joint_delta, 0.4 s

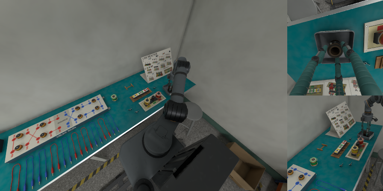R joints 73 -21 69 57 -17 63 -98, 414 -536 50, 0 -1 -100, -50 87 -1, 55. Torso joints 801. Camera 1 125 828, 50 -35 -79, -58 -82 0

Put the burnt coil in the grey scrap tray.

R502498500504504492502513
